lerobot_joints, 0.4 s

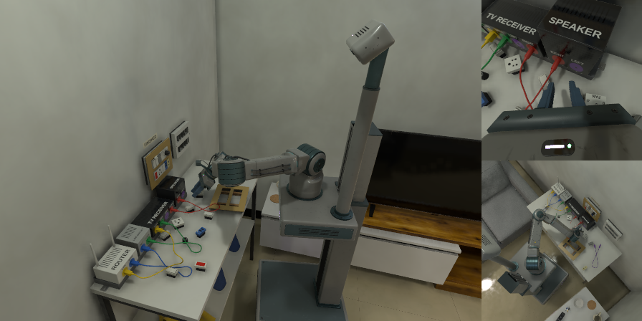R joints -40 80 -69 124 -46 -81 66, 589 -47 76, 62 22 -75, 34 -94 0, 29. Torso joints 579. Camera 262 1116 961, 7 -86 -51, -100 -9 1
{"j1.pos": -40.3, "j2.pos": 79.9, "j3.pos": -69.0, "j4.pos": 123.9, "j5.pos": -45.7, "j6.pos": -80.5, "j7.pos": 65.9, "grip.pos": 26, "t1.pos": 578.7}

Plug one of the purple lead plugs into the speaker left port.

{"j1.pos": -22.2, "j2.pos": 84.2, "j3.pos": -72.2, "j4.pos": 114.2, "j5.pos": -54.0, "j6.pos": -95.8, "j7.pos": 53.7, "grip.pos": 29, "t1.pos": 576.3}
